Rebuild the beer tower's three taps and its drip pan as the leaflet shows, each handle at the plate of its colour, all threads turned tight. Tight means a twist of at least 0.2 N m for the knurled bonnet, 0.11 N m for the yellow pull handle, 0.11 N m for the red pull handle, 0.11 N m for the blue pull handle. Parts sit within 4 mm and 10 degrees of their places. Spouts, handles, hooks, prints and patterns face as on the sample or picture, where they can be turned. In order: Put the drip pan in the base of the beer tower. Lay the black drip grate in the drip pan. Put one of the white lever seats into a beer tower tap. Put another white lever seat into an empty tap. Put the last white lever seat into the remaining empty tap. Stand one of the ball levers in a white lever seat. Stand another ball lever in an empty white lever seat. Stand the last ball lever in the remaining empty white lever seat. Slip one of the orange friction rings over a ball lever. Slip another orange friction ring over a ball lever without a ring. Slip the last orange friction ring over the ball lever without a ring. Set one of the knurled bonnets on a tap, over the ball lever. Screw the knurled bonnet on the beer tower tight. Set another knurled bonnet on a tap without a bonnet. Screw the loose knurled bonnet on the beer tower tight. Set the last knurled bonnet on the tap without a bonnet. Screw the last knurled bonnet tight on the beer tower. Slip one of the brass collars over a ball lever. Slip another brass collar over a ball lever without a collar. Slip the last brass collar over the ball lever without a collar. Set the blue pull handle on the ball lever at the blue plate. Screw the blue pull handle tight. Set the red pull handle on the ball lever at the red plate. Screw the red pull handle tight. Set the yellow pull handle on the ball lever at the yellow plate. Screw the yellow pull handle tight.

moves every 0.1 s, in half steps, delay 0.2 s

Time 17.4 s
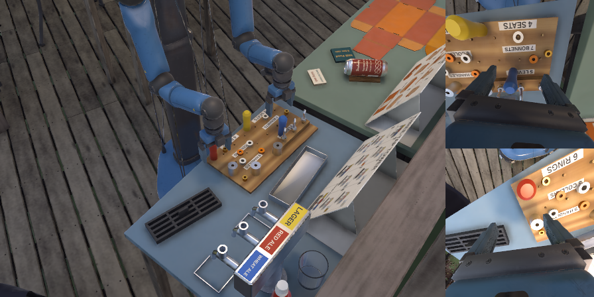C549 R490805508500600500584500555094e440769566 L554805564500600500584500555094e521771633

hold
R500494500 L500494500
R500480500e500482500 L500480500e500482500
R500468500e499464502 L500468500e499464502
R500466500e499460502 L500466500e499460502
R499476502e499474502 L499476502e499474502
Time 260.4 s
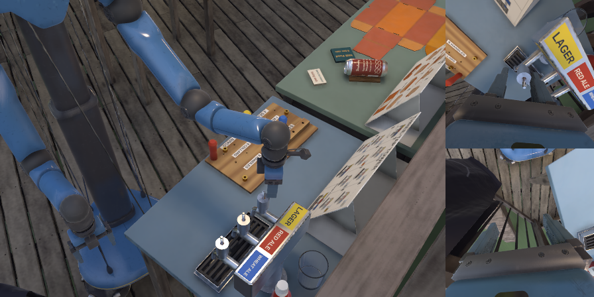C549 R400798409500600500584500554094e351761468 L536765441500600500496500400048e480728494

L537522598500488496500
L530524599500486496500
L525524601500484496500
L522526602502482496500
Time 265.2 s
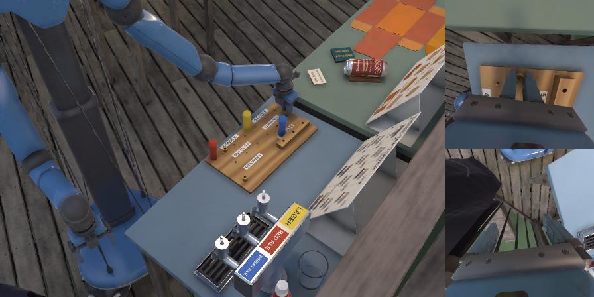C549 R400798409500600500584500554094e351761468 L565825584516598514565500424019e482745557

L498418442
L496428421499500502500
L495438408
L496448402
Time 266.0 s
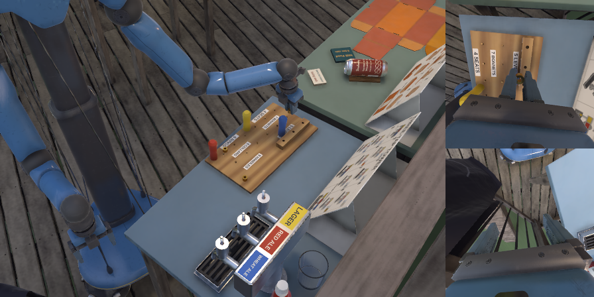C549 R400798409500600500584500554094e351761468 L564797553516598514565500424018e475751545

L492464396
L492466396
L492468396
L490468395
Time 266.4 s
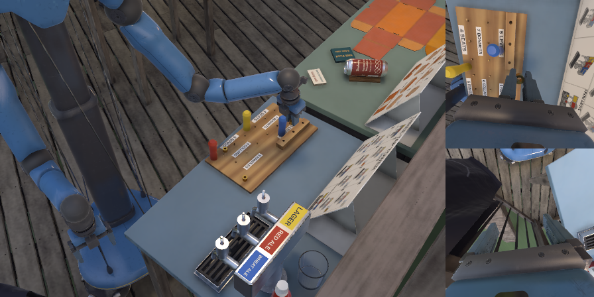C549 R400798409500600500584500554094e351761468 L562790532516598514565500424018e476750536

L488470394
L488472394
L488470394
L486470395
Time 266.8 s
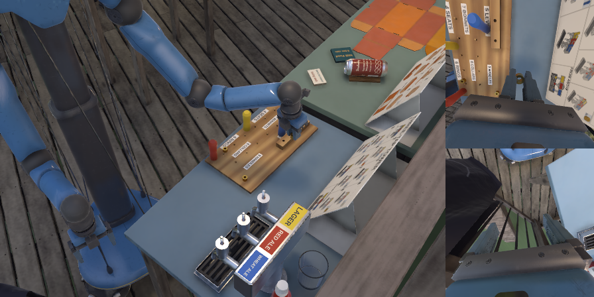C549 R400798409500600500584500554094e351761468 L560782506516598514565500424018e478747526

L483470396
L481472395
L479472396500500500500
L476472397
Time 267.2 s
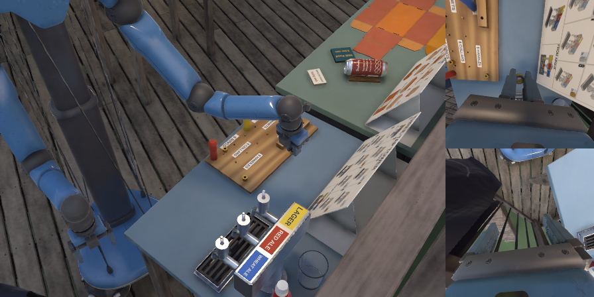C549 R400798409500600500584500554094e351761468 L557776482516598514565500424018e480741515

L472472397
L468472396
L464472399
L459474401
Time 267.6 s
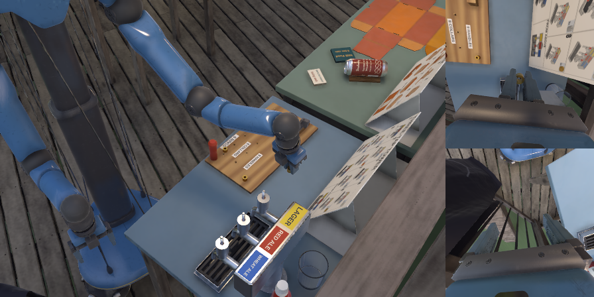C549 R400798409500600500584500554094e351761468 L551770459516598514565500424018e481733502

L453474404
L448474406
L442476410
L433478415
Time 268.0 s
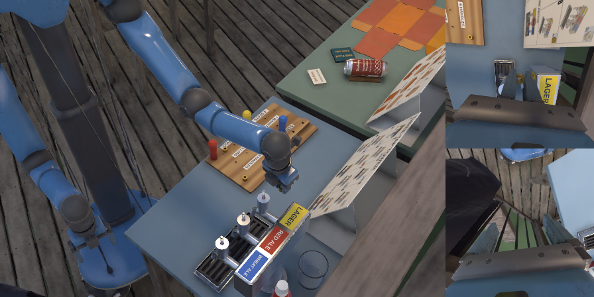C549 R400798409500600500584500554094e351761468 L541764438516598514565500424018e479723489

L427478419
L422478424
L417480430
L415484436
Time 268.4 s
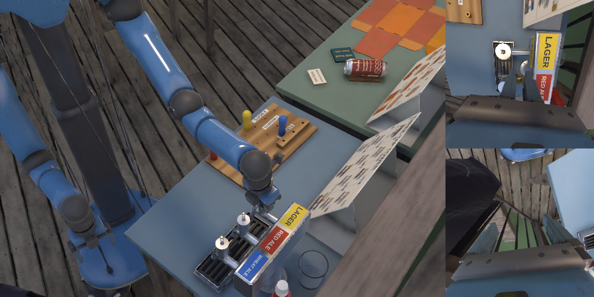C549 R400798409500600500584500554094e351761468 L528760421516598514565500424018e474715478

L412484441
L414484448
L428488459
L449492473
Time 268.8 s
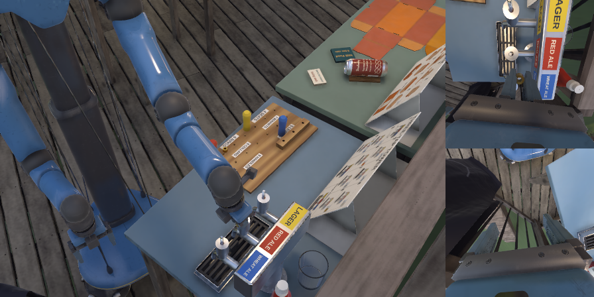C549 R400798409500600500584500554094e351761468 L507756405516598514565500424018e465709469

L474496489
hold
L502500501
L502500501
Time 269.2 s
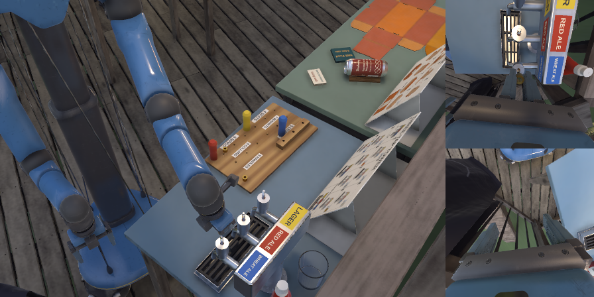C549 R400798409500600500584500554094e351761468 L498755400516598513565500424018e459706465

L500502500
L497518501
L497532501
L499530502
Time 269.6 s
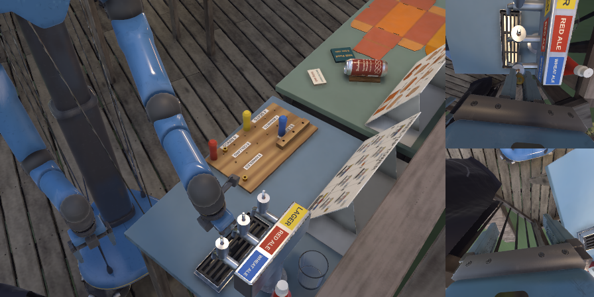C549 R400798409500600500584500554094e351761468 L498755400516598513565500424018e459706465

L500520500
L500516500
L499516502
L500520500
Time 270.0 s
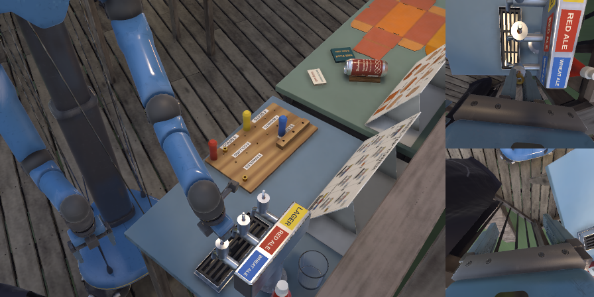C549 R400798409500600500584500554094e351761468 L498762400516598514565500424018e459707466

L500524500
L500526500
L500526500
L500522500
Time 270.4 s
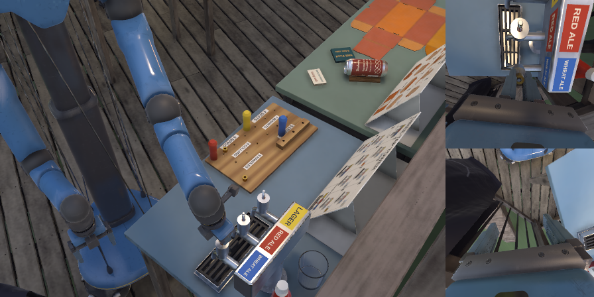C549 R400798409500600500584500554094e351761468 L498766400516598514565500424018e459708466

L500512500
hold
L499500502
hold
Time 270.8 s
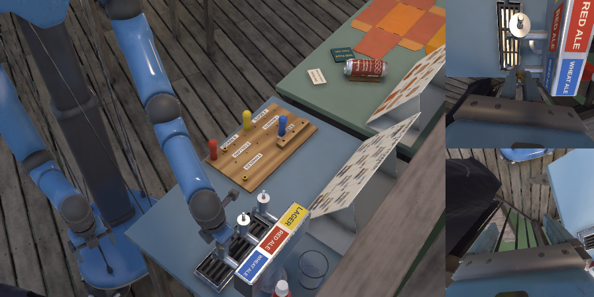C549 R400798409500600500584500554094e351761468 L498771400516598513565500424018e459707466

hold
hold
L500500500500500500511
hold
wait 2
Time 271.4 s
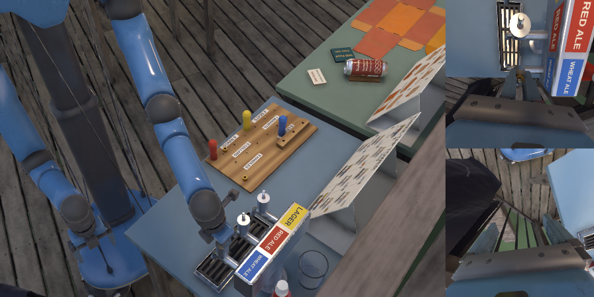C549 R400798409500600500584500554094e351761468 L498771400516598513565500424018e459707466

L500496500
L500484500
L499468502
L499448502
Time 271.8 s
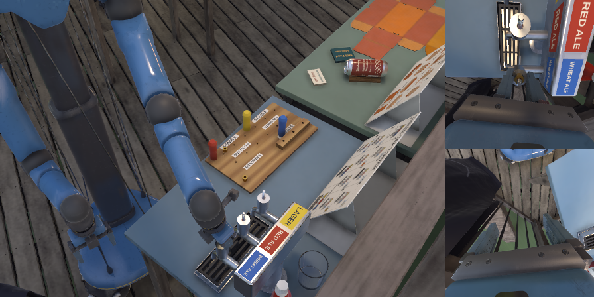C549 R400798409500600500584500554094e351761468 L498770400516598513565500424029e459707466

L499440506
L500454515
L498482528499498502500
L499510541497498503500
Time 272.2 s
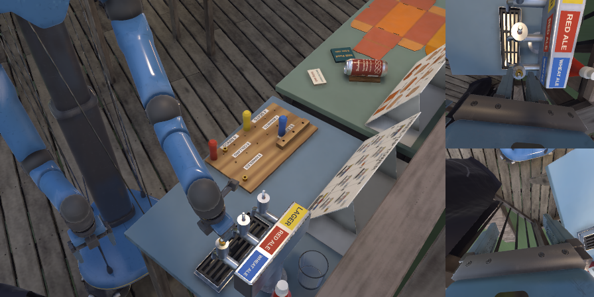C549 R400798409500600500584500554094e351761468 L498759400516598513565499424029e459709466

L498536554495500502500
L499556565493500501500
L499568572491498500500
L498572574487498501500
